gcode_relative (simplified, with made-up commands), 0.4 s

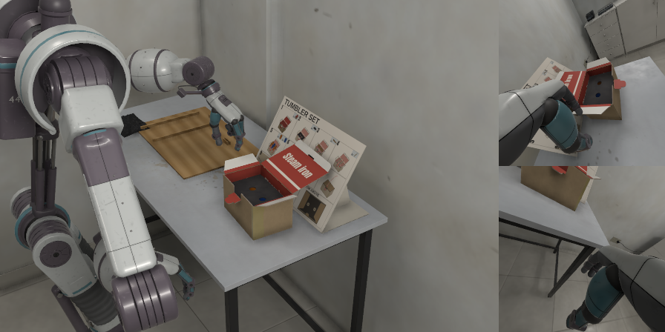R 171 -190 685, 0 1 -100, 91 -42 0, 97, tips 22 -1 153, 30 117 154, 6 117 154. L 548 111 916, 0 -1 -100, -48 88 -1, 30, tips 21 -23 154, 22 -93 155, 9 -54 93. Base. Camera -301 -1492 1926, 43 74 -52, 86 -51 -1

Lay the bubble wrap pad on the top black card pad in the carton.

T1 G91 G1 X0.0 Y0.0 Z0.0 A0.0 B0.0 C0.0 S97.7
T2 G91 G1 X-16.3 Y67.9 Z-22.1 A0.4 B0.3 C16.5 S30.1
